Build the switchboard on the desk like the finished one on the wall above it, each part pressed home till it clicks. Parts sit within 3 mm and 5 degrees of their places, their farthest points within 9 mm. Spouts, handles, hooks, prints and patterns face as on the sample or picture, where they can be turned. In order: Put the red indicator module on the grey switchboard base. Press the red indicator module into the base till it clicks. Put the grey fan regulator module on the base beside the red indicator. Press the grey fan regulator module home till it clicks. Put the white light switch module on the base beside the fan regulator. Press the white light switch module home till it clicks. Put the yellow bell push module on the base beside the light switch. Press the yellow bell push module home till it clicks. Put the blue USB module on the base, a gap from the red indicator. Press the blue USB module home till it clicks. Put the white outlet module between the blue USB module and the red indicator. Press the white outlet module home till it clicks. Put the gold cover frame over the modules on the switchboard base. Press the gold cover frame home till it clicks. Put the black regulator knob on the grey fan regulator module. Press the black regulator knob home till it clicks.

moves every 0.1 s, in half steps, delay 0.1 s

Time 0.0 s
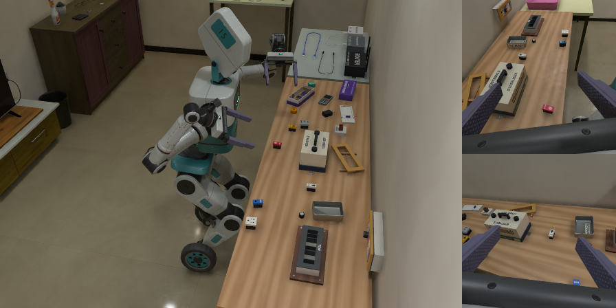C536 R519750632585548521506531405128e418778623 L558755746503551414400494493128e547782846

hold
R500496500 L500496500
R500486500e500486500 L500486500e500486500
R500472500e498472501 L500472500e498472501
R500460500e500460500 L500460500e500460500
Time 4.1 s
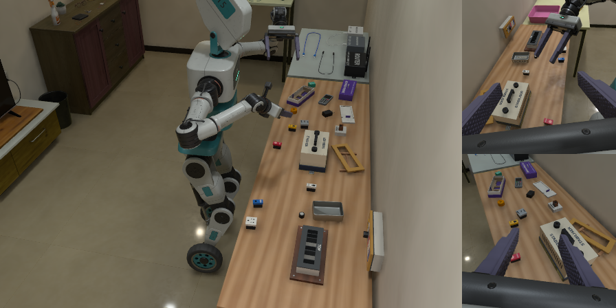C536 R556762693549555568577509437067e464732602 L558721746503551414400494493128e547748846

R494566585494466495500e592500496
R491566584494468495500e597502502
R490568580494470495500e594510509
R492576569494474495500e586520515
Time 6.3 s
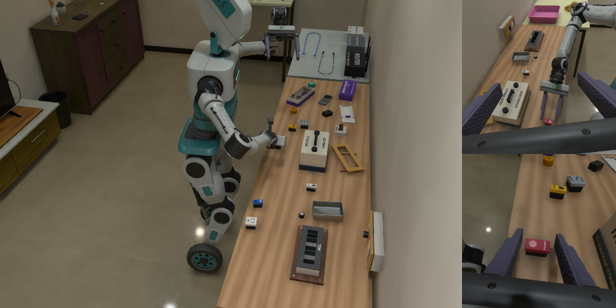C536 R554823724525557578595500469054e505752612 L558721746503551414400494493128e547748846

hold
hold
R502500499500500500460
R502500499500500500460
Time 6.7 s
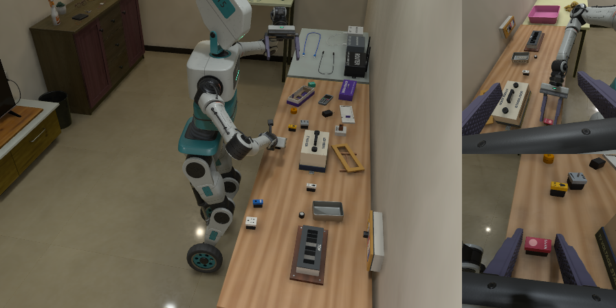C536 R554824724525557578595500469044e505753612 L558721746503551414400494493128e547748846

R500500500500500500490
R500500500500500500490
R500500500500500500490
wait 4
R499472498
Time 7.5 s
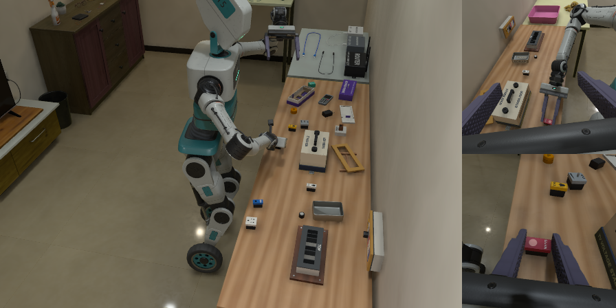C536 R554824724525557578595500469042e505753612 L558721746503551414400494493128e547748846

R501442494
R504420479500508500500
R508414461500518500500
R516430438500528500500
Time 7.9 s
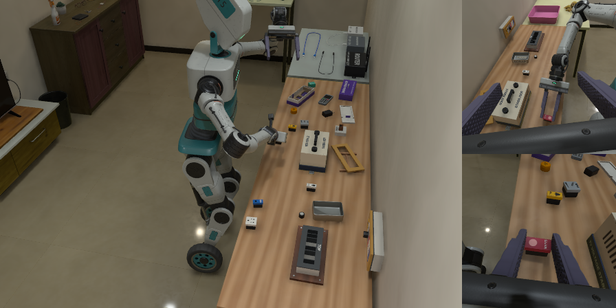C536 R555811721529557577594500465042e498745607 L558721746503551414400494493128e547748846

R518454421500534500500
R521472412500538500500
R521480409502538499500
R520484410502538499500
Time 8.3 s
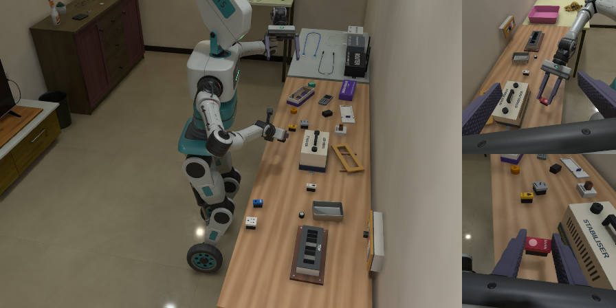C536 R559802706545558568583500445042e484741603 L558721746503551414400494493128e547748846

R521486412500538500500
R523484410500538500500
R521484409500540500500
R520484410501540502500
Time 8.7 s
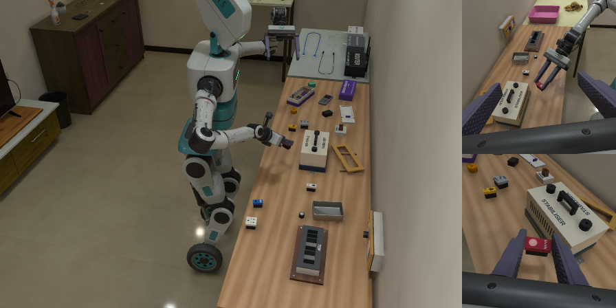C536 R563798686563557552564500423042e469736601 L558721746503551414400494493128e547748846

R521484409500538500500
R521484409500538500500
R520484407500540500500
R520482407500540500500e475496504
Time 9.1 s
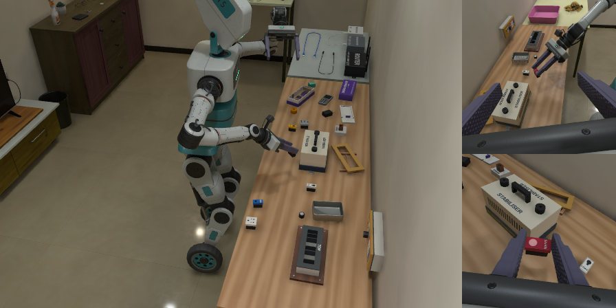C536 R568795666575557532539500408042e460732602 L558721746503551414400494493128e547748846

R521482409500540500500e481502502
R520484410500538500500
R517488410500538500500
R514490412500540500500
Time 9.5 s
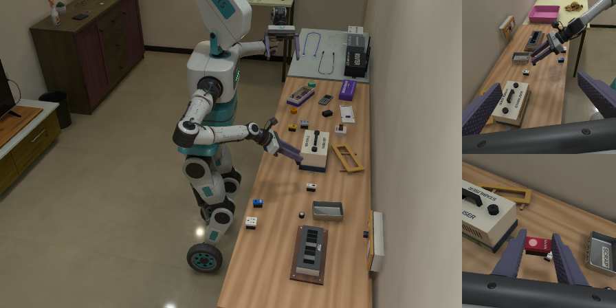C536 R573791643582557506507500400042e455731603 L558721746503551414400494493128e547748846

R512492413500540500500
R512494416500538500500
R509496418497538500500
R505500421497538500500
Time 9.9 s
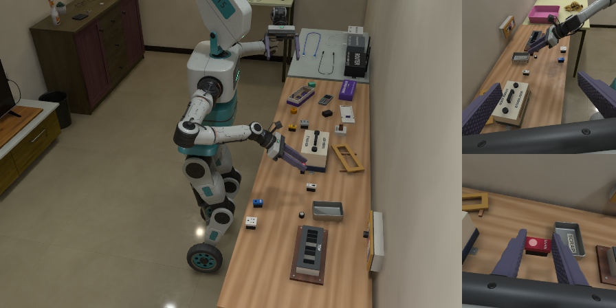C536 R575789624580557482478500403042e458732602 L558721746503551414400494493128e547748846

R505502421500540500500
R502504423500538500500
R501508424500538500500
R497510427500540500500
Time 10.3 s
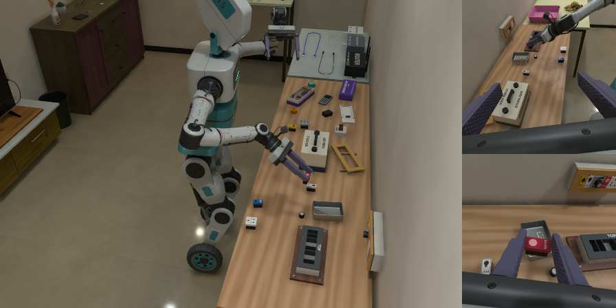C536 R576790609573557462454500411042e462733602 L558721746503551414400494493128e547748846

R496510428500540500500
R496512428498538501500e540506497
R494514429498538501500e542504499
R494514429500538500500e543508500
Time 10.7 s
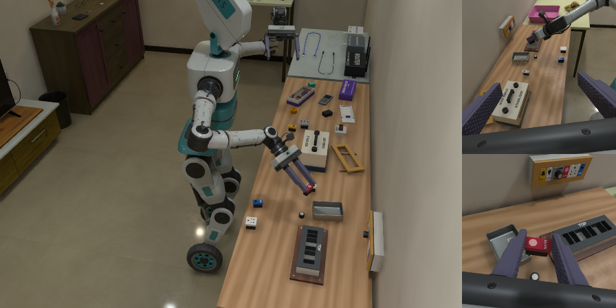C536 R576792593558557443430500429042e470735601 L558721746503551414400494493128e547748846

R494516429500538500500e544508502
R493514430500538500500
R493514430500540500500
R493514430500540500500
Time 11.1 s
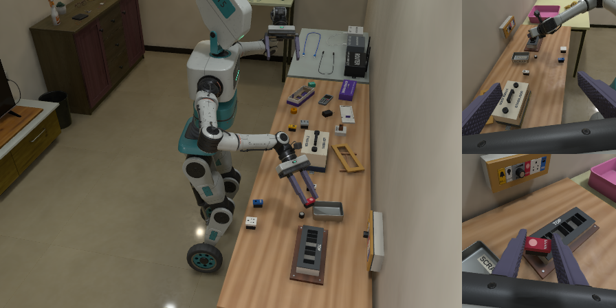C536 R574795578539557428412500452042e479737602 L558721746503551414400494493128e547748847

R494514432500538500500
R494514432500538500500
R494514432500538500500
R494514432500538500500
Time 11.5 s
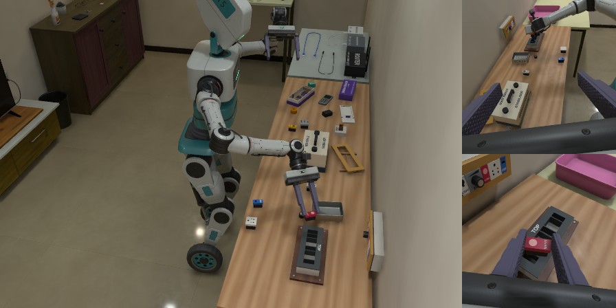C536 R573798562516558420402500480042e490740604 L558721746503551414400494493128e547748847

R495514431498536501500
R494518432497536500500
R495524436499534498500
R495530454499526498500
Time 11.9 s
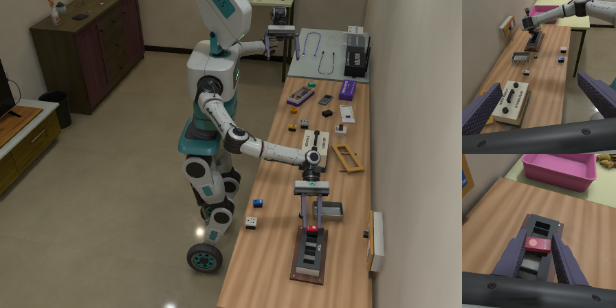C536 R571802547492557419400499509042e504744610 L558721746503551414400494493128e547748847

R498532474500514500500
R500522487
R501506494500500500500
hold
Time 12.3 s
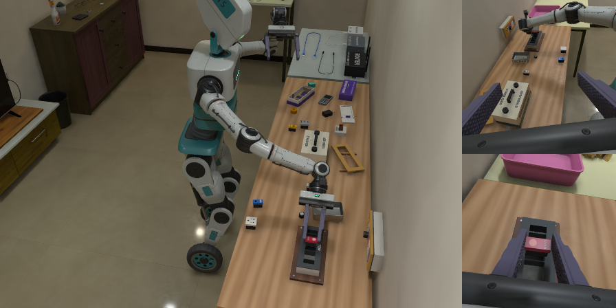C536 R571808540482558420403500522042e515748616 L558721746503551414400494493128e547748847

hold
R500514500
R500526500
R500530500
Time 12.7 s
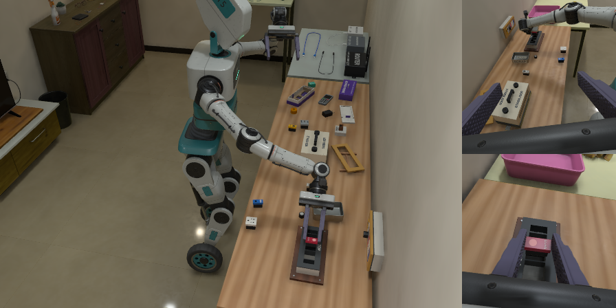C536 R571810540482558420402500522042e515749617 L558721746503551414400494493128e547748847

R500524500
R498514501
hold
hold
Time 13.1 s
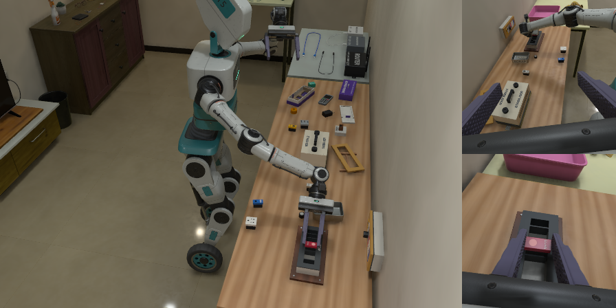C536 R571814540482557420402500522042e516751618 L558721746503551414400494493128e547748846

R500506500
R500510500500500500511
R500510500
hold
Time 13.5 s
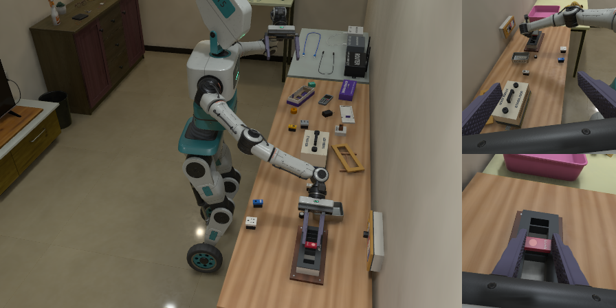C536 R571815540482557420402500522042e516751619 L558721746503551414400494493128e547748846

hold
hold
hold
R501496502
